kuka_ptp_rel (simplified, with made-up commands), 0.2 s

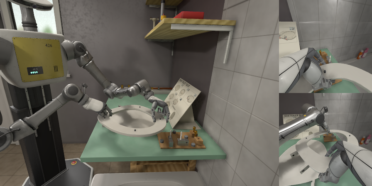R joints 23 11 -71 121 -2 -75 86, 397 173 904, -12 56 -82, 98 21 0, 36, tips 13 16 134, 17 87 136, 7 48 68, -11 46 60. L joints 18 30 -15 102 19 -63 71, 709 298 903, 31 -49 -82, -85 -53 0, 32, tips 13 -17 134, 16 -83 135, 7 -49 68, -11 -47 60. Torso joints 779. Base. Camera 989 -370 1281, -51 80 -30, 84 54 2

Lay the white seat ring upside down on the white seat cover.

R: PTP_REL {A1 -0.09, A2 0.28, A3 0.12, A4 0.23, A5 0.11, A6 0.16, A7 -0.03}
R: GRIP(21.2)
R: SET_index({index_x -1.0, index_y 0.9, index_z 0.0})
L: PTP_REL {A1 0.13, A2 -0.13, A3 -0.15, A4 0.03, A5 -0.27, A6 -0.20, A7 0.11}
L: GRIP(17.3)
L: SET_thumb({thumb_x 0.0, thumb_y 1.1, thumb_z 0.0})
L: SET_index({index_x -0.6, index_y -1.0, index_z 0.0})
SET_base({forward 0.2, left 0.3, turn_left -0.01})
